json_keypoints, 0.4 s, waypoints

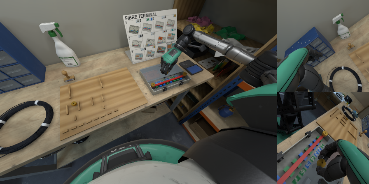R 458 -334 963, 0 0 -100, -31 95 0, 16, tips 15 32 124, 24 63 125, 6 64 125, -10 40 63, -21 39 58. L 362 379 1301, 0 -1 -100, -99 -16 0, 96, tips 15 12 123, 21 -106 124, 4 -106 125, -13 -107 122, -28 -104 102. Base. Head -18 52. Camera 96 -22 1363, 54 -19 -82, -30 -95 2
{"right": {"points": [458.3, -334.0, 1083.0, 463.7, -350.9, 962.9, 452.6, -316.2, 963.1], "thumb": [15.4, 31.8, 123.6], "index": [23.9, 62.5, 124.9], "middle": [6.2, 64.0, 124.7], "ring": [-9.8, 40.1, 63.5], "little": [-21.1, 39.1, 57.5]}, "left": {"points": [361.8, 379.4, 1421.0, 304.7, 369.0, 1301.0, 419.1, 388.0, 1300.9], "thumb": [15.1, 12.0, 123.1], "index": [21.1, -105.7, 124.2], "middle": [4.0, -106.2, 125.3], "ring": [-12.5, -106.9, 121.5], "little": [-28.1, -104.4, 102.2]}, "base": [0.0, 0.0, 0.000], "head": [-0.307, 0.906]}

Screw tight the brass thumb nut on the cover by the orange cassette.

{"right": {"points": [456.6, -332.1, 1083.9, 450.9, -340.7, 963.9, 462.0, -322.3, 963.9], "thumb": [16.1, 42.6, 120.2], "index": [22.9, 56.7, 123.5], "middle": [5.6, 57.9, 123.0], "ring": [-9.6, 40.0, 59.3], "little": [-20.5, 39.7, 54.8]}, "left": {"points": [361.0, 378.7, 1421.4, 304.0, 368.4, 1301.4, 418.4, 387.4, 1301.5]}, "base": [0.0, -0.1, 0.001]}
